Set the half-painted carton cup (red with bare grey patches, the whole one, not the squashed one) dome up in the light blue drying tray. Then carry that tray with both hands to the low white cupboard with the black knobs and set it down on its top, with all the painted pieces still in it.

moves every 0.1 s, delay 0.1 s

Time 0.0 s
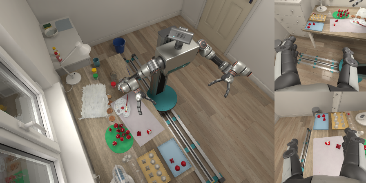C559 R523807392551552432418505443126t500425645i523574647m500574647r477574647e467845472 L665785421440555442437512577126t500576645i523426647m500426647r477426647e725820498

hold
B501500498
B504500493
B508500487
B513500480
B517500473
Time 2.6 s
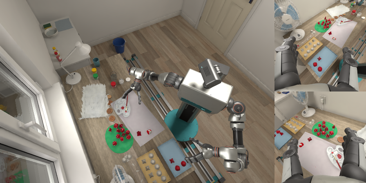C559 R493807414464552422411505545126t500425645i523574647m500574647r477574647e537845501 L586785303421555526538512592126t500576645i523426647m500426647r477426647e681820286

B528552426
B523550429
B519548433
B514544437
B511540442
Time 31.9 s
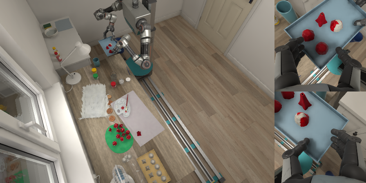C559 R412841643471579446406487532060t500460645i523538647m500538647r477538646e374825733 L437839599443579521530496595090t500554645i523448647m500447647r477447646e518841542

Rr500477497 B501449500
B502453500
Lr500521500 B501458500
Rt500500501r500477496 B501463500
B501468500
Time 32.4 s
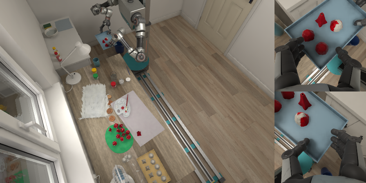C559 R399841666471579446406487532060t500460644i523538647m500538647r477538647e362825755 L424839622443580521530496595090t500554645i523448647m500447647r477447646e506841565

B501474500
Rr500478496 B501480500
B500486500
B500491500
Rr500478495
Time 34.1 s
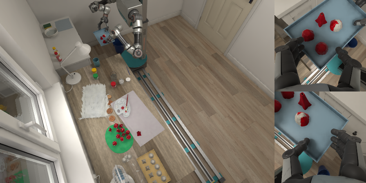C559 R393841676471579446406487532059t500460645i523538647m500538647r477537647e357825765 L418839633443579521530496595090t500554645i523448647m500447647r477446646e500841574

R490500494 L487499502
R486499493 L482499501
R481499492 L477500500
R476500491 L473500498
R471500490 L468500497
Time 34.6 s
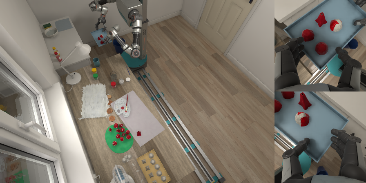C559 R383841674471579446406487532059t500461645i523538647m500538647r477538646e356823771 L408839631443580522530496595090t500554645i523448647m500447647r477446646e493842575

R467500489t500499499 L463500496e472505509
R462500488 L458500496
R457500487 L454500495r500523501
R455499487t500499500 L452500494
R454500487 L451500494
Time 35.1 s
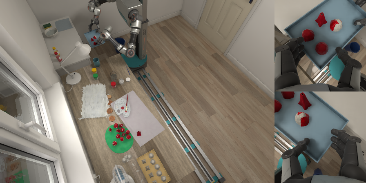C559 R361841669471579446406487532059t500460644i523538647m500538647r477538646e355819777 L386840626444580522530495595090t500554645i523448647m500447647r477447647e477842578

R455500486 L451501493r500523500e467498512
R455501486 L450501493e467498514
R454501486 L450501494e467495513
R454501486t500500501 L451501494e468492513
R455502486 L451502494e468491513
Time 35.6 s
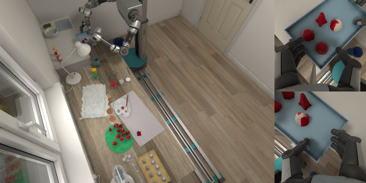C559 R335842663472579446406488531060t500460645i523538647m500538647r477538646e354817775 L360841620444580522530495595090t500554645i523448647m500447647r477448647e459839584

R455503486 L451503494e468490514
R455504486 L451504494r500521500e469489515
R457505486r500481497 L453505494e470488516
R462507487 L457507496e473489516
R467510488 L462509497r500520500e476490515
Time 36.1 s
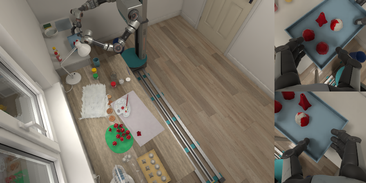C559 R310845658472579446406488531060t500460645i523538647m500538647r477537646e353816767 L335844614444580522531495595090t500554645i523448647m500447647r477449647e443832591

R472513489 L468512498e481492514
R478515490 L473515499r500519500e485495514
R484517492 L480516501
R490517493r500482498 L486516502
R496515494 L491515503r500518500
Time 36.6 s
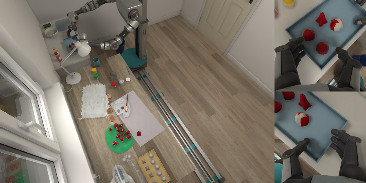C559 R297854655472579446406488531060t500460645i523538647m500538647r477537646e354818759 L323853611444580522531495595090t500554645i523448647m500447647r477449647e436830597

R500512494r500483498 L494512504
R501509495t500500499 L497508504
R502505495 L498504505r500517500
R503502495r500484497 L498501505r500517499
Lr500516499
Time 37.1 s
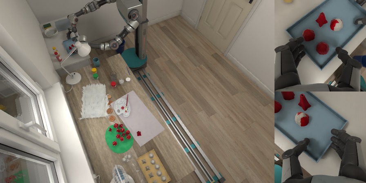C559 R296859655471579446406487531060t500460644i523538647m500538647r477537647e355819759 L322858611443579522530495595090t500554645i523448647m500447647r477449647e436831598

hold
Rt500501500r500485497
R503500496 L498499505r500516500
R503502496r500486498 L498501505
R503504496t500501501 L498503505r500515501
R503505495t500500501r500486498 L499504504
R503505495r500486498 L499504504
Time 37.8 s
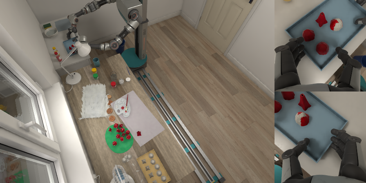C559 R296860655471579446406487531059t500461645i523538647m500538647r477537647e355820758 L322859611443579522530496595090t500554645i523448647m500447647r477448646e436831598

R503505496r500487498 L498504504
R503505496 L498504505
R500499500500500500500 L500500500500500500500r500515501
Rr500487498
hold
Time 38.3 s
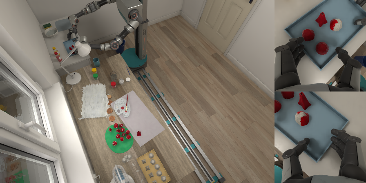C559 R296861655470579446406487532060t500460645i523538647m500538647r477533646e355820759 L322860610443579520530497595089t500554645i523448647m500447647r477451647e437832598

Rr500493499 Lr500511501
Rr500494499 Lr500510501
Rr500495500 Lm500499500r500509501
R501500498r500496500 L499500502
R499499501r500496500 L500500499r500508501
R498499504r500496500 L502499497r500507501
R498498504r500498500 L503499496r500505500
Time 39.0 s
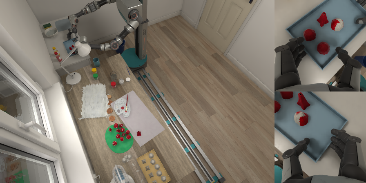C559 R296861656471579446406487532060t500460645i523538647m500538647r477533646e355820759 L322860610443579521530497595090t500554645i523448647m500447647r477453648e437832597

R499497503 L502498497r500502500
R499495502r500505500 L501495497r500498500
R499494502r500506500 L501493498r500493499
R499492501r500506500 L500490499r500492499
R500488501 L500487499r500493499
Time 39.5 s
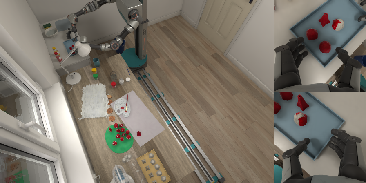C559 R295859657471579446406487531060t500460645i523538647m500538647r477535647e354819760 L323858609443579522530496595090t500555645i523448647m500447647r477453647e437831596

R500481501 L501481500
R501473502 L503474501
R505465504 L506465502
R510461507 L511461503e500490493
R520466513 L523467508e508500491
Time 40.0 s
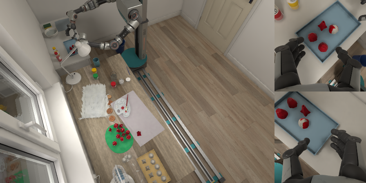C559 R297845659471579445406487532060t500460645i523538647m500538647r477538646e352812764 L325844609443579522530496595090t500554645i523448647m500447647r477448647e437826593

R530475520 L534475512
R536484525 L541484515
R538490526 L543490515
R534494523 L539494514
R528496520 L533496511e517510493
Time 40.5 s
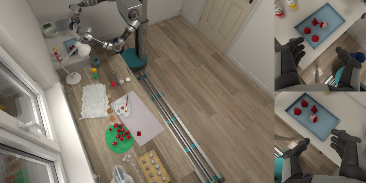C559 R314834671470578445406486532060t500460645i523538647m500538647r477538646e353811781 L345833616442579521530497595090t500554645i523448647m500447647r477447647e449830585

R522498516 L526498508
R517499512 L519499507
R511499508 L512499504
R506500504 L507500502
hold
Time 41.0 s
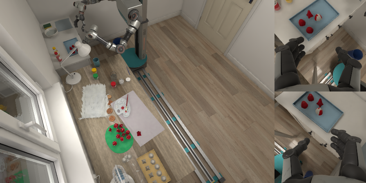C559 R324833678471578445406487532060t500460645i523538647m500538647r477538646e354811788 L356831620442579521530496595090t500554645i523448647m500447647r477447647e454833583

hold
R500500500 L500500500
hold
hold
hold
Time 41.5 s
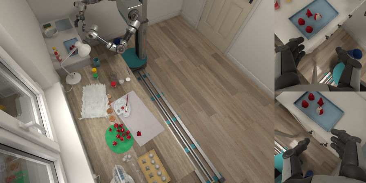C559 R324833678471579446406487531060t500460645i523538647m500538647r477538646e354811788 L357832620443579522530496595090t500554645i523448647m500447647r477447647e454833583

hold
hold
hold
hold
hold
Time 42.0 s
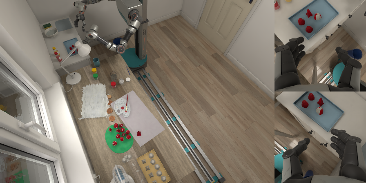C559 R324833678471579446406487531060t500460645i523538647m500538647r477538646e354811788 L357832620443579522530496595090t500554645i523448647m500447647r477447647e454833583

done
